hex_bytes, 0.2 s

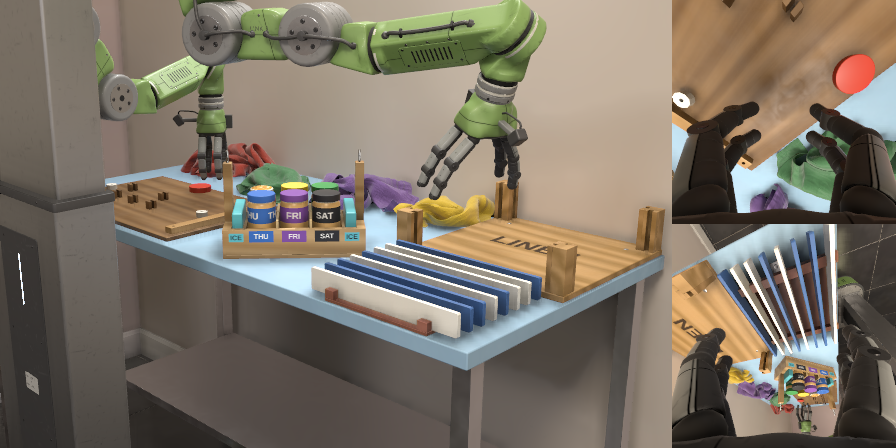R 210 310 1347, -16 94 31, -89 0 -46, 126, tips 18 -74 147, 18 74 147, -18 74 147, -18 -74 147. L -294 448 2054, 0 100 -1, 0 1 100, 56, tips 18 36 146, 18 -36 147, -18 -36 147, -18 36 146. Base. Camera 532, 0 27 96, 100 0 0

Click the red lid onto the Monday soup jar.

8008008008008008000008008008008008008008008008008008008009099F88907FD80080F8DD800800800800800800800800800800800800800800800
